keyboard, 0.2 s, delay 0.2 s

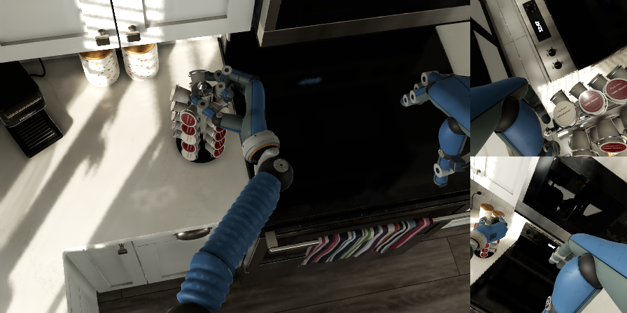R 468 1031 504, 0 100 0, -20 0 98, 154, tips 26 -17 196, 37 167 199, 7 168 200, -22 168 194. L 12 1267 736, -86 17 49, -49 5 -87, 27, tips 26 -39 198, 28 -113 200, 11 -70 118, -19 -65 106. Camera 1603, 6 92 40, 100 -7 0

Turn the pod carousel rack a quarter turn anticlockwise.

L> d16 r8 s13
